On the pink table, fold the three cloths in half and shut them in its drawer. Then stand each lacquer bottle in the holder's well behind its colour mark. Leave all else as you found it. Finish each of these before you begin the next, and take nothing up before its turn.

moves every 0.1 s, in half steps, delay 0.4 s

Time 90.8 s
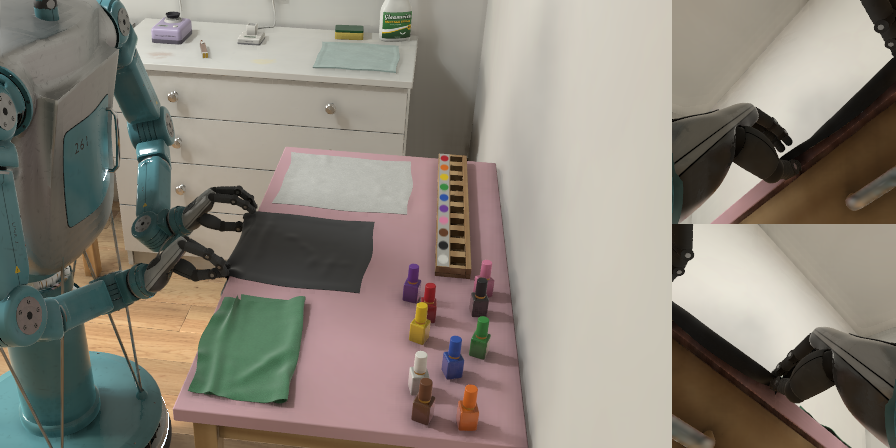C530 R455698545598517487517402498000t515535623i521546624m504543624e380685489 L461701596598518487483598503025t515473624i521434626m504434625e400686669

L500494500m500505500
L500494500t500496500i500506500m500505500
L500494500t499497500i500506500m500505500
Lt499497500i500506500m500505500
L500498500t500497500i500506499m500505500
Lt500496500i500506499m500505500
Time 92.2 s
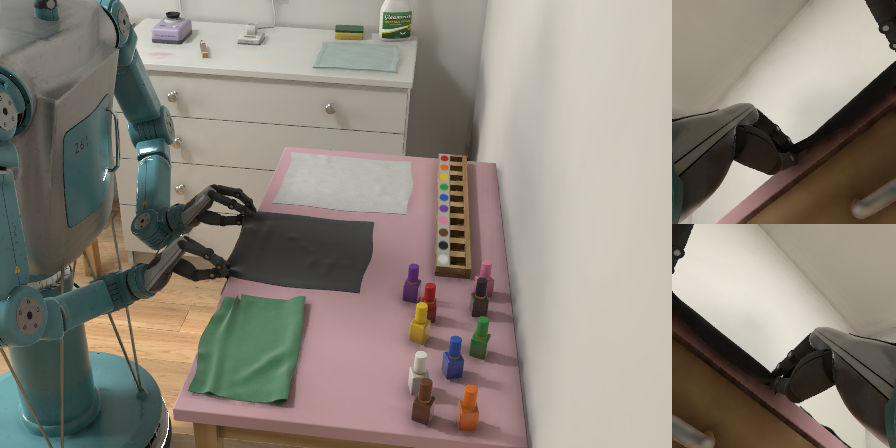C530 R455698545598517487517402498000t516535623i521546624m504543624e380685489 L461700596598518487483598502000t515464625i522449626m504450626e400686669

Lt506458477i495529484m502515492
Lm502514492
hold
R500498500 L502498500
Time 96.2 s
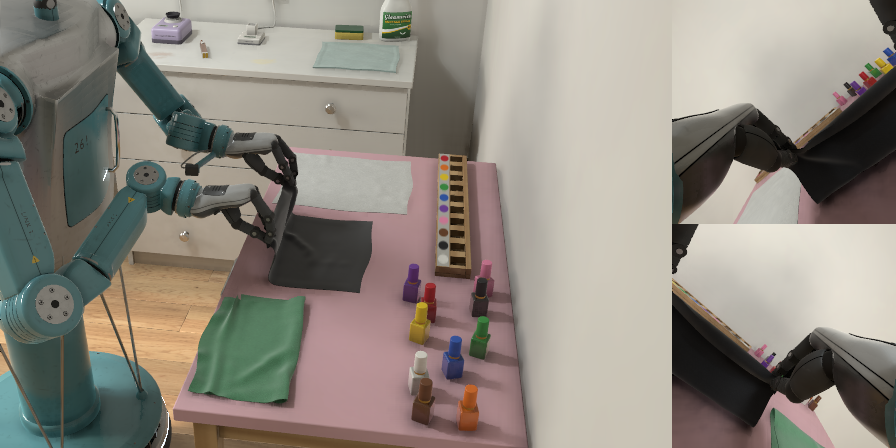C530 R477678543563577491576436490000t516536623i521546624m504543624e397678485 L484678593563577492424564510000t515462625i522450626m503454625e417681669

R545506494505500533500m501490494 L547504494503500532500
R545510494505500531500 L547512494503500530500
R547514494503500530500 L547516494503500530500
R547518494503500528500 L545518494503500528500
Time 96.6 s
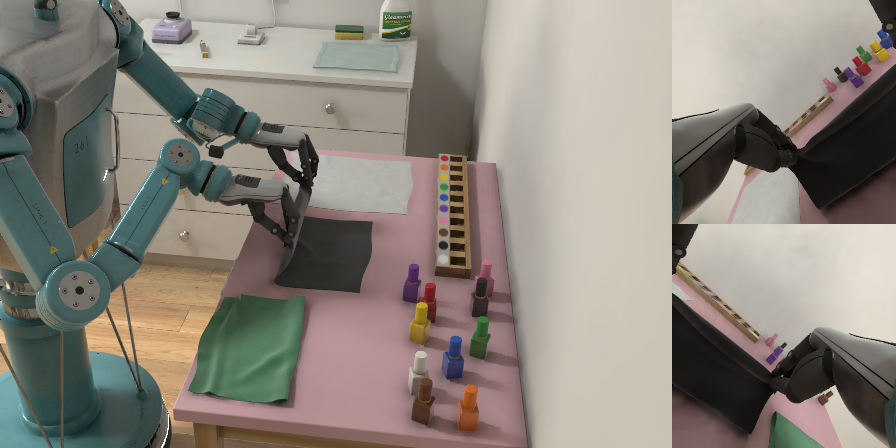C530 R485677541547588494587453488000t515536623i521546624m504543624e407674487 L491677592547588494413547512000t515461625i522450626m503454625e428677662

R545518494503500528500 L543518494503500528500
R541520494504500526500 L541520494504500526500
R539520495504500524500 L539520495504500524500
R535522495504500520500 L534522497502500522500
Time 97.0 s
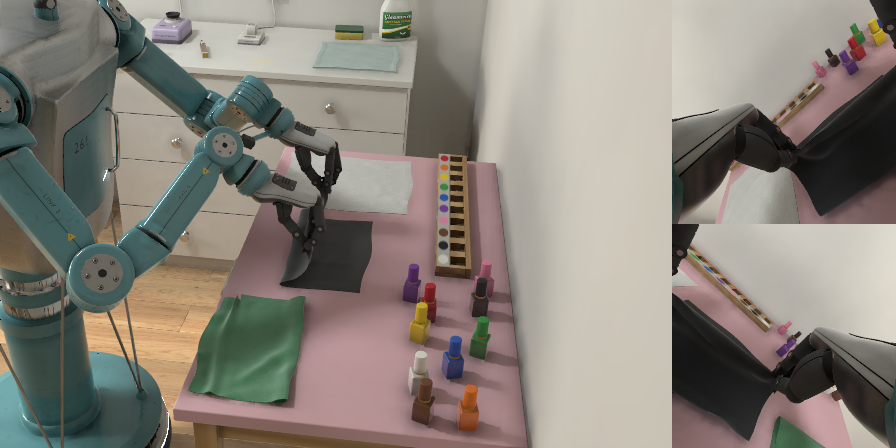C530 R495680540522597497597478487000t515536623i521546624m505544624e417669492 L501680591522597497403522513000t515461625i522450626m503454625e436672655

R533522495502500520500 L532522497502500520500
R531524495502500518500 L533522495502500518500
R530524497503500516500 L530524497503500516500
R527524494503500516500 L526524496503500516500
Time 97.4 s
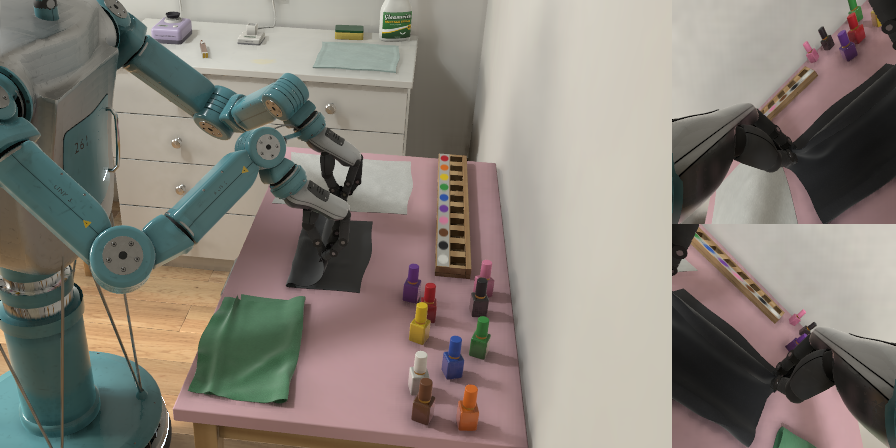C530 R503685539503600500599497487000t515536623i521546624m505544624e424664497 L509685590503600500401503513000t515461625i522450626m503454625e443667648

R524522496503500514500 L524522498501500514500
R522520496501500514500 L522520498501500512500
R518518498501500512500 L518518498501500510500
R510510499 L510512499501500506500
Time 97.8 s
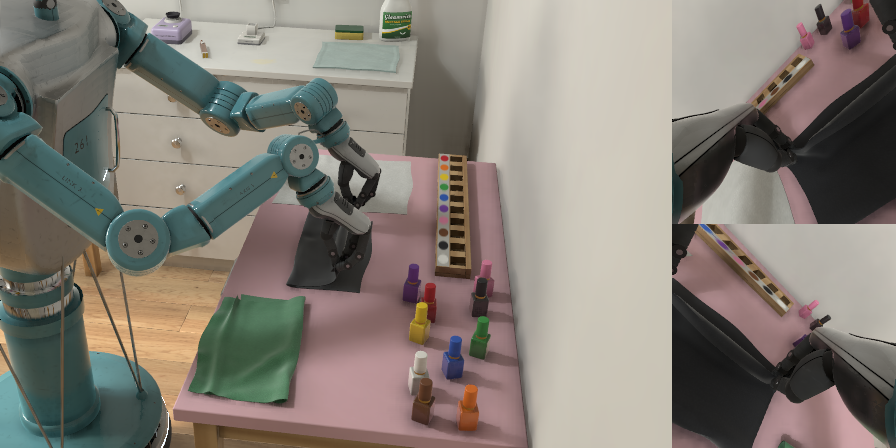C530 R509690539489599502599511487000t515536623i521546624m505544624e430660502 L515690589489599502402489513000t515461625i522450626m503454625e447662642

hold
hold
hold
hold
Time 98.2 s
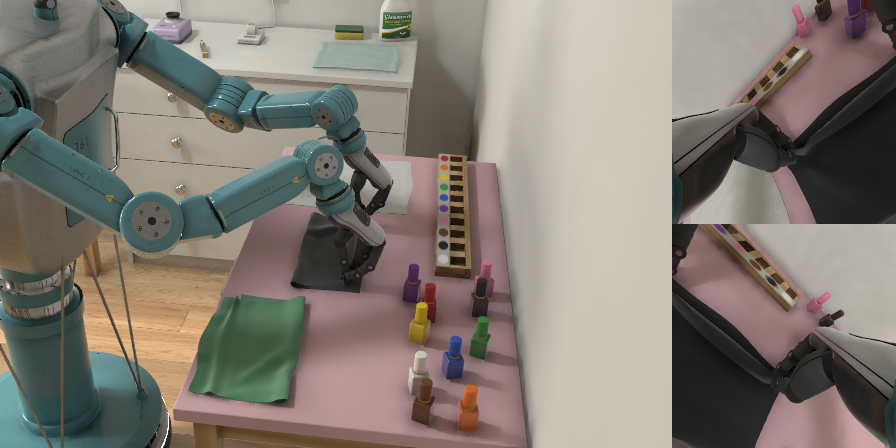C530 R512694538479598503597521487000t515536623i521546624m505544624e434655507 L519694589480598503403479513000t515461625i522449626m503454625e450658637

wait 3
R498500502499500492500t504530485i496479488m501493494 L498498500499500492500t505464481i496526486m502510493
R496498502497500484500t502516494i499497497m500504498 L496498500497500484500t502481491i498510494m501498497
R492500499498500478500t500498500i500513500m500514501 L494500501498500478500t501503498i499490500m500483501
R492500499496500474500t500491502i500518502m500516502 L492500501496500474500t500512500i499487499m500480501
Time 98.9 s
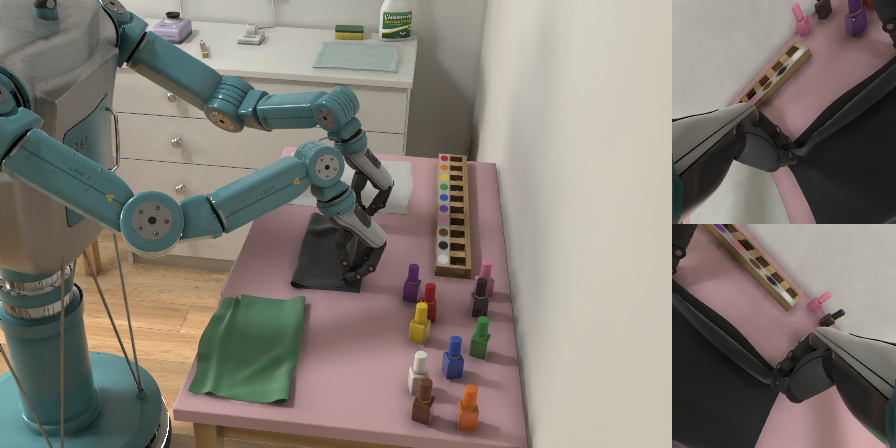C530 R513694538479598503597521487000t515536623i521546624m505544624e434655508 L519694589480598503403479513000t515461625i522449626m503454625e451657636

R490502501497500472500t500487503i499517500m500519502 L490500501497500472500t500515501i499485499m501483500
R488500503497500470500t500491502i499510500m500511501e467530469 L488500503497500470500t500511502i500491500m501493500e473532538
R488502503495500467500t500497500i500503499m500505500 L488502501495500467500t500504501i500497501m500499500
R488504501495500467500 L488504501495500467500
